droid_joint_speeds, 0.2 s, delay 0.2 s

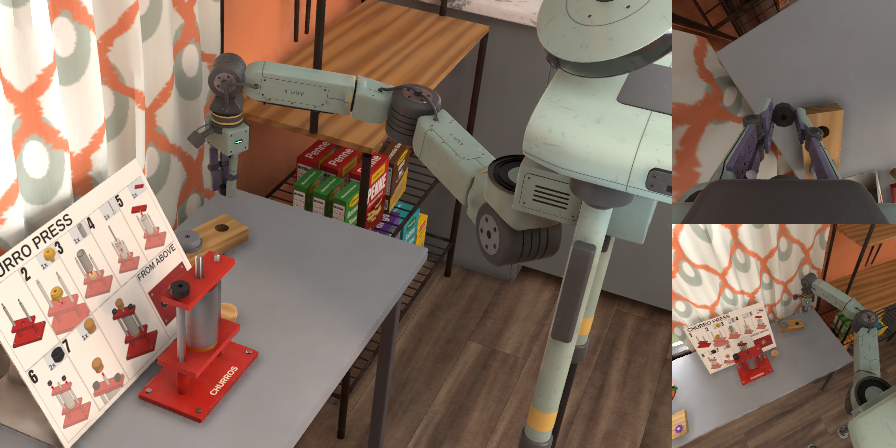R joints 45 96 -87 66 -86 95 -41, 852 -131 80, 1 0 -100, -89 46 -1, 27. Torso joints 573. Base. Camera -10 1414 1147, 31 -78 -55, -91 -41 7

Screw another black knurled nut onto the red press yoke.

[0.00, 0.15, 0.18, 0.48, 0.18, 0.13, -0.16, 0.86, 0.000, 0.000, 0.000, 0.00]
